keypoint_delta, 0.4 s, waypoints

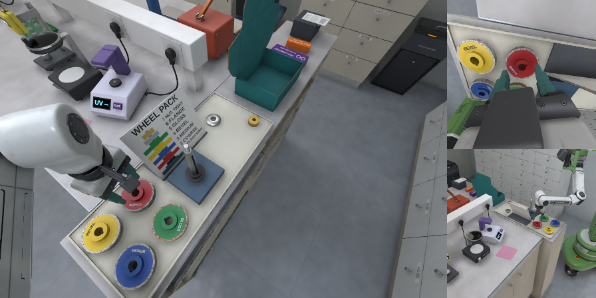R -239 434 142, 0 100 -1, 27 1 96, 55. Base. Head 8 60. Camera 519, 0 87 50, 100 0 0

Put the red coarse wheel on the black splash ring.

R495542501502500500498500501 B500500500
